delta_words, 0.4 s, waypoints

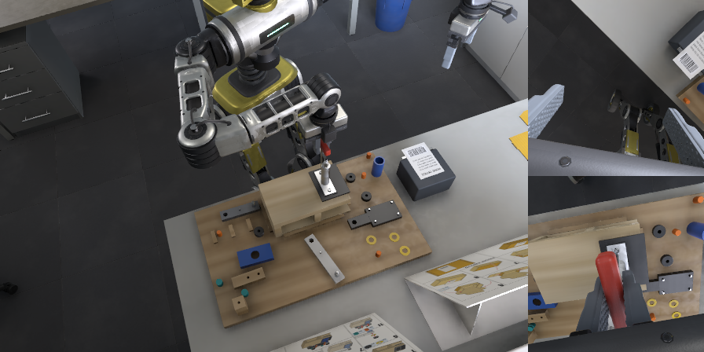R 62 866 628, -1 100 0, 93 1 37, 16. L 448 799 875, 0 100 -1, -66 0 -75, 110. Base. Camera 1109, -9 84 53, 99 10 0

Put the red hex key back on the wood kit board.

R up 1 cw 29 close 2 B500500500
